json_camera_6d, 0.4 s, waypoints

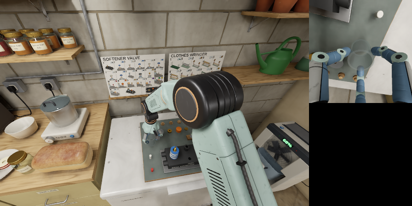R -20 208 732, 0 77 63, -99 -7 8, 50, tips 0 -32 146, 29 17 146, -29 17 146. Base. Camera 704, 0 -78 -63
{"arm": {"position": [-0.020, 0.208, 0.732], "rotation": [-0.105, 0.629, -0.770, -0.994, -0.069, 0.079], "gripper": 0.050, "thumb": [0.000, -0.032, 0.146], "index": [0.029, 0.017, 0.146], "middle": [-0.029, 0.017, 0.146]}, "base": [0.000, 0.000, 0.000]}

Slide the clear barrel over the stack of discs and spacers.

{"arm": {"position": [0.056, 0.151, 0.607], "rotation": [0.051, 0.633, -0.772, -0.999, 0.032, -0.040], "gripper": 0.036, "thumb": [0.000, -0.023, 0.144], "index": [0.018, 0.010, 0.143], "middle": [-0.019, 0.011, 0.143]}, "base": [0.000, 0.000, 0.000]}
